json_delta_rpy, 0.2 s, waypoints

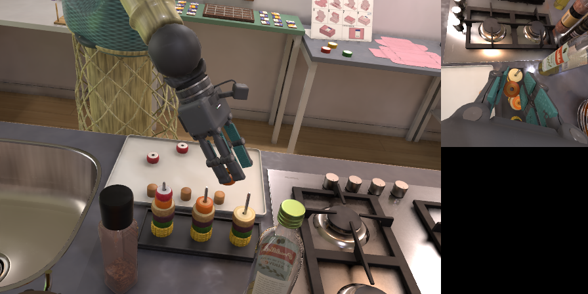R 1023 -99 176, 43 37 -83, 65 -76 0, 33. Base. Camera 1476 -419 592, -70 44 -56, 46 88 11

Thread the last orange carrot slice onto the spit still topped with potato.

{"arm": {"position": {"x": 16.0, "y": 3.8, "z": 6.6}, "rotation": {"roll": 0.1, "pitch": -0.4, "yaw": -0.2}, "grip": 0.28}, "base": {"forward": -0.1, "left": 0.0, "turn_left": 0.0}}
